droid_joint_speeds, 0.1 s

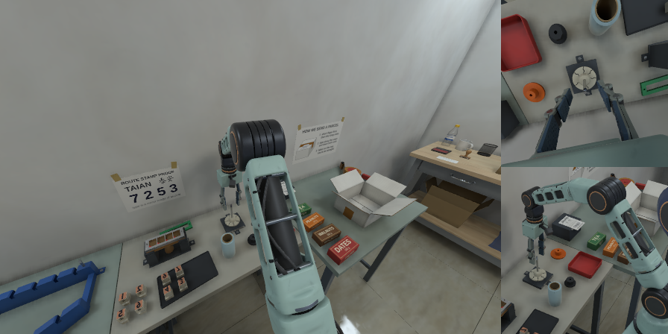R joints 2 39 0 81 1 61 -12, 598 -16 993, -1 2 -100, -17 99 2, 58. Torso joints 380. Base. Camera 4 104 1541, 81 -30 -50, -34 -94 0

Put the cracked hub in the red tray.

[0.01, 0.23, 0.01, 0.22, 0.00, -0.46, -0.01, 0.58, 0.000, 0.000, 0.000, 0.00]
